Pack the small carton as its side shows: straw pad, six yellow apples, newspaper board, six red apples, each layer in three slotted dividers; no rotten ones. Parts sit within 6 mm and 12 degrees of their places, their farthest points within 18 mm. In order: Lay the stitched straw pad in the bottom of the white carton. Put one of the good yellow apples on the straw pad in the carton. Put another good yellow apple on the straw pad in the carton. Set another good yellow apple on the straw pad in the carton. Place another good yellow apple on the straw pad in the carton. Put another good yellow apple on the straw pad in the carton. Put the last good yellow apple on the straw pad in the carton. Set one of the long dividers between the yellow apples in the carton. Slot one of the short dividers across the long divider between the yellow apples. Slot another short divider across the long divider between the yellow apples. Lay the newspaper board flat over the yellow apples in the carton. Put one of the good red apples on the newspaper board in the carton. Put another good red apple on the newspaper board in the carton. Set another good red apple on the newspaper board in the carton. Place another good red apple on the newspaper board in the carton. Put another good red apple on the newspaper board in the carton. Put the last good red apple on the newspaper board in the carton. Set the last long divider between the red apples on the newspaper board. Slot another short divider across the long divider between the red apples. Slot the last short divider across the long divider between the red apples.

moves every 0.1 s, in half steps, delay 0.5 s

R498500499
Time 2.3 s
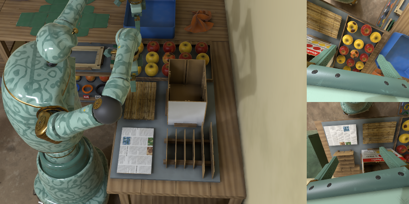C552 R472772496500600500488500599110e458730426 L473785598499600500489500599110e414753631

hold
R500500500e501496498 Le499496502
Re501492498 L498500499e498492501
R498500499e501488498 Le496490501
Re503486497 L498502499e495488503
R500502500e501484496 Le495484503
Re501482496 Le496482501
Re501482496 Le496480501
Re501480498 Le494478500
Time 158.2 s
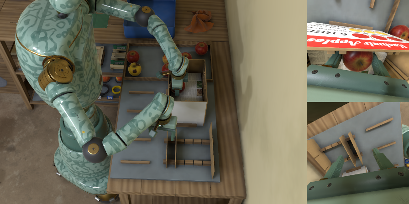C552 R502814454500600501402499521078e442777417 L522831535503597523513477596069e484762583

L500494500
L498484498
L499470494
L497454490
L495442493500496502508
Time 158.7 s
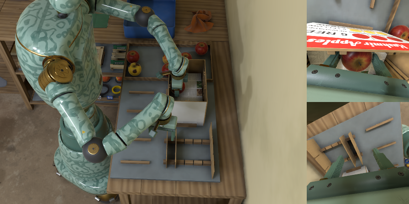C552 R502814454500600501402500521078e442777417 L522831535503597523513477596076e484762583

L489430505498486502500
L479428526496478502500
L469438553496474504500
L458452576498472504500
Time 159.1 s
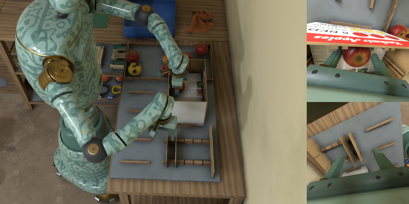C552 R502814454500600501402499521078e442777417 L521825534503597523513477596076e485759583

L447470589498470504500
L441492593498470504500
L437516588499468506500
L435534584499468506500
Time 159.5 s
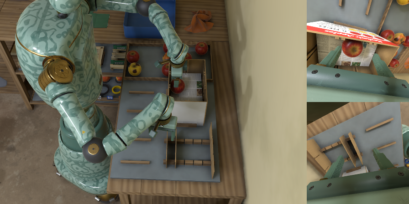C552 R502814454500600501402499521078e442777417 L517810539499598520499480598084e487748592

L436544582499468506500
L436550582499470506500
L436552582501470506500e466532583
L438550580501470506500
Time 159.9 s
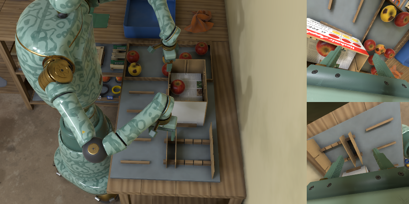C552 R502814454500600501402499521078e442777417 L505808558493598518477481596084e485743615

L442550581501470506500
L442550583501470506500
L442550583503468506500
L444546579503470506500
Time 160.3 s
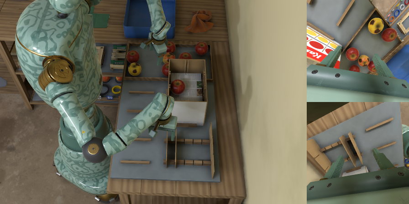C552 R502814454500600501402499521078e442777417 L491818576486598515457480588084e479747635

L448544575504474504500
L455538564504478504500
L470524543502484504500
L482514524502492502500
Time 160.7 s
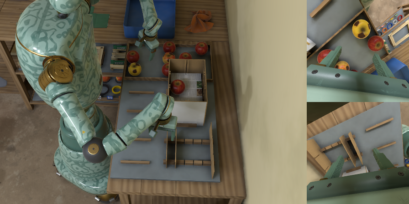C552 R502814455500600501402500521078e442777417 L478829594479597512438477575084e467753652

L493504509
hold
L500500500500500500500
hold
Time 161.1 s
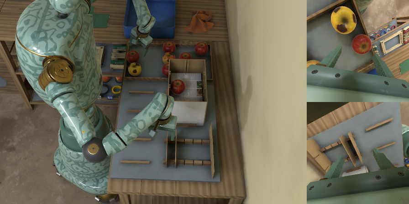C552 R502814455500600501402500521078e442777417 L468837607474596509427474563084e455756662

L498502500
L496510500
L490526501
L484544502
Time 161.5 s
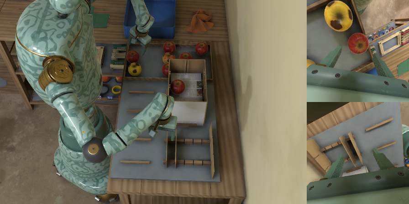C552 R502814454500600501402499521078e442777417 L468838609473596510426473562084e454757663

L480552502
L482552502
L484546502
L490534501
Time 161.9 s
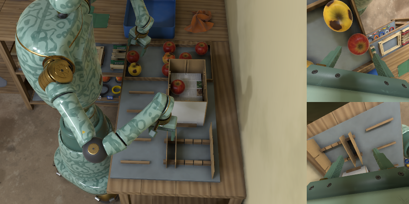C552 R502814454500600501402500521078e442777417 L467841609473596510426473562084e454758663

L494520501
L496508502
hold
hold
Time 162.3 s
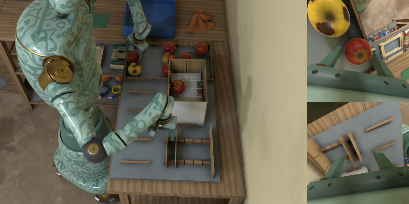C552 R502814454500600501402500521078e442777417 L463852609473596510426473562084e454764662

L500498500
hold
L500498500500500500484
hold
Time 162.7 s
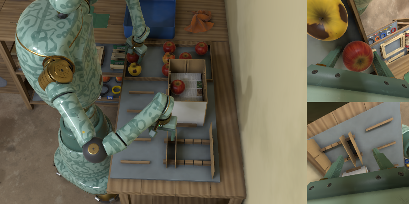C552 R502814454500600501402500521078e442777417 L462855610473596510426473562084e454765661

hold
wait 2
L500490500
L500478500
L502470496
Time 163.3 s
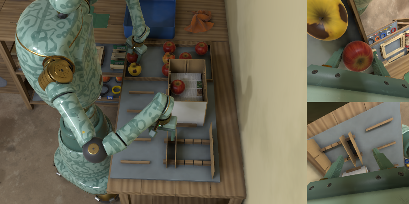C552 R502814454500600501402499521078e442777417 L462855610473596510426473562069e454765661

L507464493
L518456484500502500500
L533448473500504500500
L546442458500506500500
L557438449500506500500
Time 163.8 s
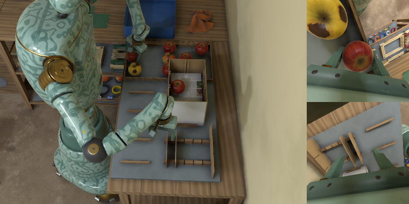C552 R502814455500600501402500521078e442777417 L462851609473596510426473562069e453763662

L562438446500506500500
L564440442500506500500
L562440444500504500500
L562438444500504500500
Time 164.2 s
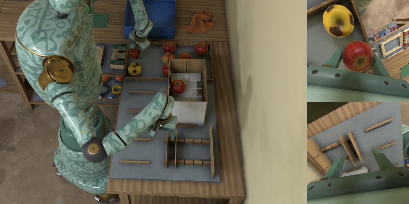C552 R502814455500600501402500521078e442777417 L469840603474596510428474564069e459759659

L560436444500506500500
L558436445500506500500
L556434445500506498500
L556430443500506498500
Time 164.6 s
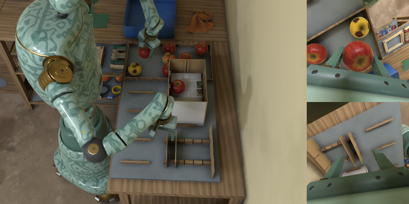C552 R502814454500600501402500521078e442777417 L483827591474596511431474567069e470752648

L556434443500506500500
L556440439500506500500
L558462437500506500500
L565484434498506498500
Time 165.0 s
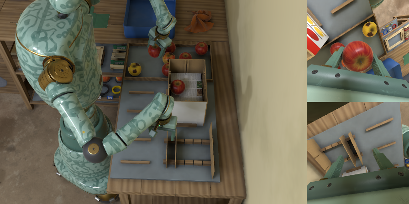C552 R502814454500600501402500521078e442777417 L497813579475596513434473570069e479743634

L562508438498506498500
L558524445500504498500
L542526460500504498500
L524518476
